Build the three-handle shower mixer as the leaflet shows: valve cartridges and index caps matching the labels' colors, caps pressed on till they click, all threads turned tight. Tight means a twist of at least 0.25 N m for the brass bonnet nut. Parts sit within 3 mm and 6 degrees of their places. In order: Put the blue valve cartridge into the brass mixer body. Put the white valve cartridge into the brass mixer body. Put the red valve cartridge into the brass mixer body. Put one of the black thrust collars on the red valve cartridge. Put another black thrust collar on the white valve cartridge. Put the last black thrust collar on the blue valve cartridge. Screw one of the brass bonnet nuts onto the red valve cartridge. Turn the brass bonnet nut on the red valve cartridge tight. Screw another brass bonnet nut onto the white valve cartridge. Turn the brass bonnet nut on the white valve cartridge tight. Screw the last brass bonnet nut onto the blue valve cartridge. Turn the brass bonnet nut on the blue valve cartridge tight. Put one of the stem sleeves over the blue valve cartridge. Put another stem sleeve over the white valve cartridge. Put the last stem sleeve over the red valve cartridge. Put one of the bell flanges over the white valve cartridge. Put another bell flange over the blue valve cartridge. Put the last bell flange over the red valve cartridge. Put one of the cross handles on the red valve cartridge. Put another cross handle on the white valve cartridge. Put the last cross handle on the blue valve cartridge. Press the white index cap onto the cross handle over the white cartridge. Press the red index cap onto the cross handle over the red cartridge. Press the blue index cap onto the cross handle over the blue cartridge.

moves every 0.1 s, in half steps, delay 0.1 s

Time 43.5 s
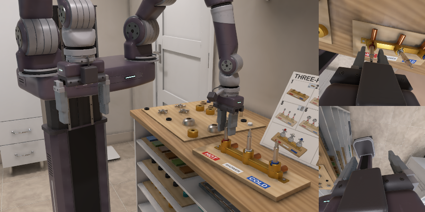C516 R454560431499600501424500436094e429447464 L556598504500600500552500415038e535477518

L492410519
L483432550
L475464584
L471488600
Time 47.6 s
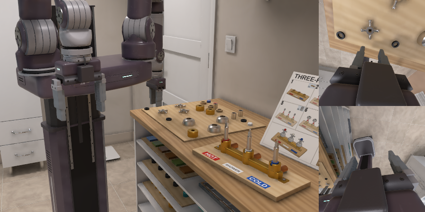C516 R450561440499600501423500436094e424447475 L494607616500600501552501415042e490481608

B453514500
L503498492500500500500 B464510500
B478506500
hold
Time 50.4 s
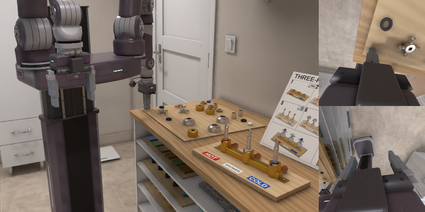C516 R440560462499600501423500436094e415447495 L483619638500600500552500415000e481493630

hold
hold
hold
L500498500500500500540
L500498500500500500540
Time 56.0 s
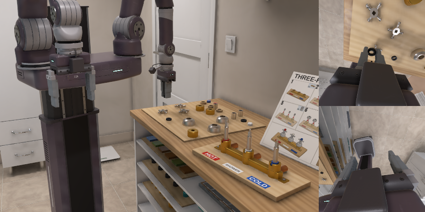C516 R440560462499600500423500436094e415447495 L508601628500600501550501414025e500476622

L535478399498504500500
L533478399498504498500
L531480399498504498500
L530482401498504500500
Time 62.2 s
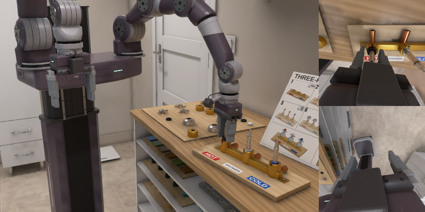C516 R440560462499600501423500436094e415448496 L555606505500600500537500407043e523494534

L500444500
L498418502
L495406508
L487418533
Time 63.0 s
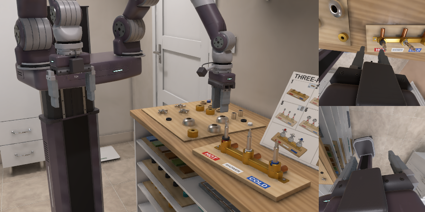C516 R440560462499600501423500436094e415448495 L550583519500600499537499407043e516472544

L461508603
L461508603
L461508603
L461508603
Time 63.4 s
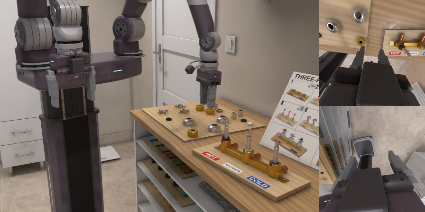C516 R440560462499600501423500436094e415448495 L543585540500600499537499407043e515467555

L459510602
L457512602
L455512602
L454514600
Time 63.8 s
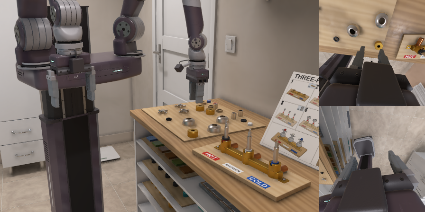C516 R440560462499600501423500436094e415448495 L535588562500600499537499407043e515464567

L452518598
Re500498500 L448522593e493514568
L446522591500500500500e486518573
Re502498498 L445522589e484520581
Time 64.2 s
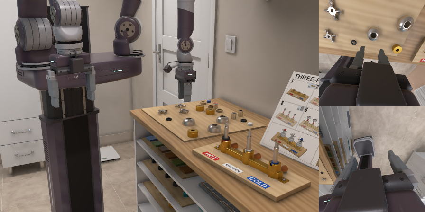C516 R440560462499600501423500436094e415448495 L524593582500600500537500407043e516466580

L445522589e479522584
L447522589e475524590
L445526587
L445526587
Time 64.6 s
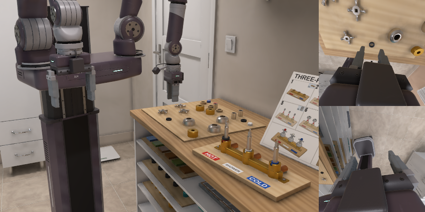C516 R440560462499600501423500436094e415447495 L513598602500600499537499407043e513470600

L445526587502498500500
L447526581
L452524574
L459518562
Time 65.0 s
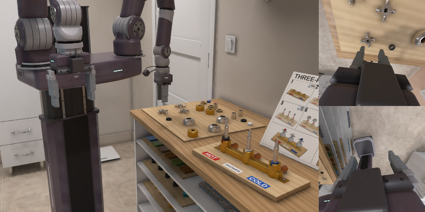C516 R440560462499600501423500436094e415447495 L502604620501600498537498407043e504476621

L467514551
L476510538
L485508525
L493504513
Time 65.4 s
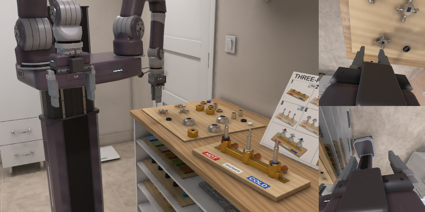C516 R440560462499600501423500436094e415447495 L495607630500600499537499407043e495480630

hold
hold
hold
hold
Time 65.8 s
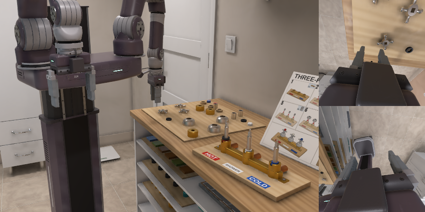C516 R440560462499600501423500436094e415447495 L495607631500600500537500407043e494480631

hold
L500498498
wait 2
L498500498
hold
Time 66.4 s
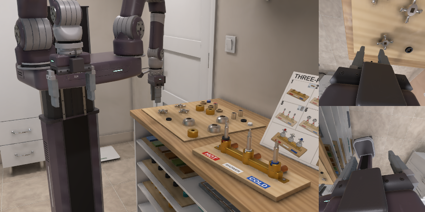C516 R440560462499600501423500436094e415447495 L495607631500600500537500407043e495480631

B501500500
B508498500
B522494500
B537489500
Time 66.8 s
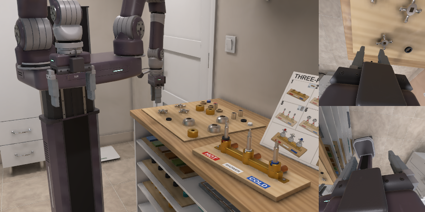C516 R440560461499600500423500436094e416447494 L495608629500600499537499407043e495481630

B547486499
B553484499
B554484499
B547486500
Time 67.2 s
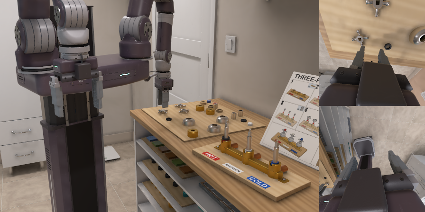C516 R450561439499600501423500436094e424448476 L505607608500600500537500407043e503481612

B536490500
B523494500
hold
hold
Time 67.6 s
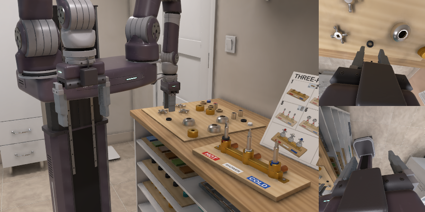C516 R455561426499600501423500436094e430447461 L510607595500600500537500407043e509481597

hold
hold
hold
hold
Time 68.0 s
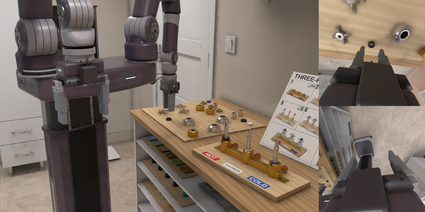C516 R455560428499600500423500436094e430447461 L510608596500600500537500407043e510481596

hold
hold
hold
L498520502
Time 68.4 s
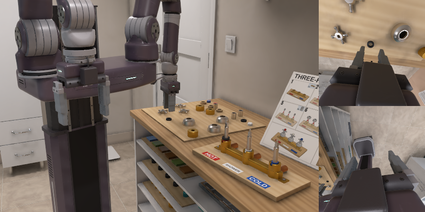C516 R455560428499600501423500436094e430447461 L510607596500600500537500407043e510481596

L498540504
L498544504
L498538504
L498530502
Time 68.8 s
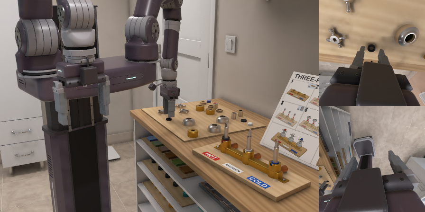C516 R455560428499600501423500436094e430447461 L510615597500600500537500407043e511488600

L498520500
L498508498
hold
hold
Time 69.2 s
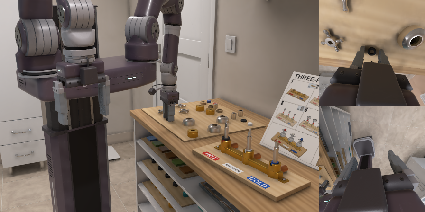C516 R455560428499600501423500436094e430447461 L509619597500600500537500407043e511493601

L498498500500500500460
L498500500500500500460
L500500500500500500475
hold
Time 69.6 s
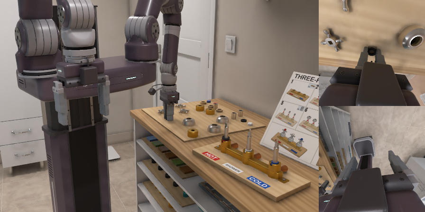C516 R455560428499600501423500436094e430447461 L509619597500600500537500407025e511493602

hold
hold
L498472498
L500444496
L512428477
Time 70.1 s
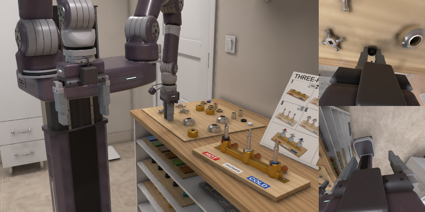C516 R455560428499600500423500436094e430447461 L510617597500600500537500407025e511491601

L525428454500498500500
L539444432
L551464417498498500500
L555474409498496500500
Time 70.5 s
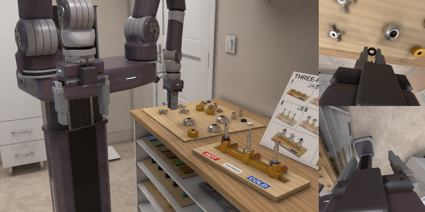C516 R455560428499600500423500436094e430447461 L515603588500600501538501408025e516476589

L555476409
L553474409498498498500
L553474409498496498500
Re500502500 L553474409e525476410
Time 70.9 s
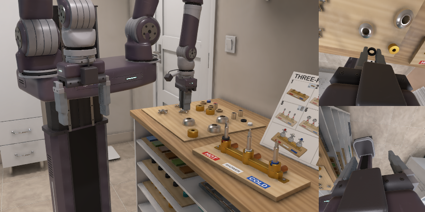C516 R455560428499600500423500436094e430447461 L527598569499600502540502409025e527471568

Re500504500 L555476411496498500500e529478416
Re500504500 L555476413498496500500e526478422
L555476413e508484424
L555476411498498500500e491486431
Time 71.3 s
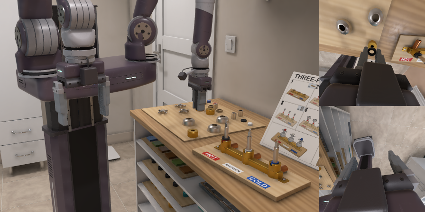C516 R455560427499600501423500436094e430448461 L539593549500600501543501410025e533466549

Re502498498 L557472411500498500500e476488435
L558470407500496498500e484494442
L554474405498496498500e495500445
L550480403498496500500e501506448
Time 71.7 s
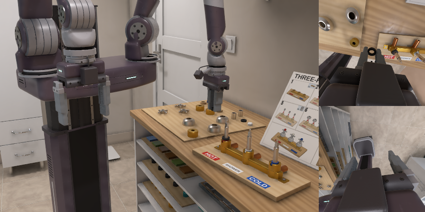C516 R455560427499600501423500436094e430448461 L551587530500600501545501411025e531464535

L548484402e503512448
L542488400498496500500e505518446
L536492397e506522444
L530496401498496500500e507526446
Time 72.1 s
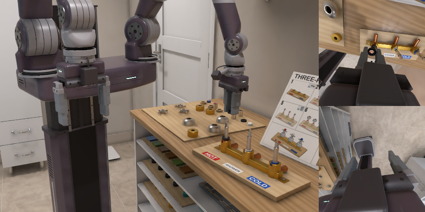C516 R455560427499600501423500436094e430448461 L561584509500600501547501412025e532466524

L523500408e505528450
L518502421e504526458
L515502435498498498500e505524466
L511500453e504518476
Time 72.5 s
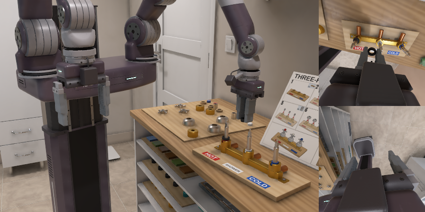C516 R455560427499600501423500436094e430448461 L567584490499600501549501413025e533471513

L507498469e502512482
L502498484498500500500e503508492
Le500502498
hold
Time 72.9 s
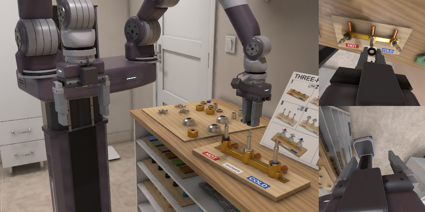C516 R455560427499600501423500436094e430448461 L569584482500600500550500413025e533474509

hold
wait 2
L500498502
L500498504
hold
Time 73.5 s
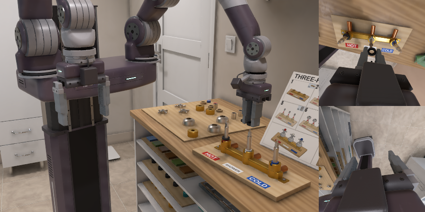C516 R455560427499600501423500436094e430448461 L569584482500600500550500413025e533474510

hold
hold
L496506502
L494516503
L496528504
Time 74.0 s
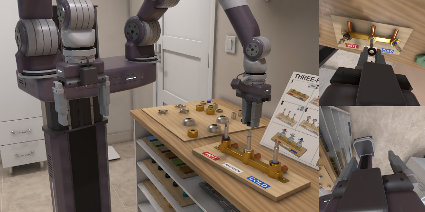C516 R455560427499600501423500436094e430448461 L568585482500600500550500413025e533474510

L498534504
L498528502
L498522502
L498518500
